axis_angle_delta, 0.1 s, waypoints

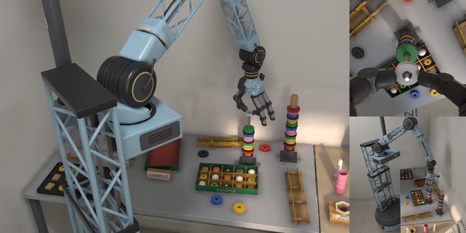R 701 154 1045, -1 -1 -100, 23 -97 1, 28, tips 0 -28 158, 30 97 176, 0 24 160, -30 95 176. Base. Camera -409 -1048 2009, 44 74 -51, 84 -54 -6

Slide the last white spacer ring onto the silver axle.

position: 0.0 0.0 -3.3; rotation: 0.69 -0.72 -0.09 0.9; gripper: 1.4; thumb: 0.0 0.5 -0.2; index: 0.0 0.0 0.0; middle: 0.0 -0.9 -0.4; ring: 0.0 0.1 -0.1
base: 0.0 0.0 0.0
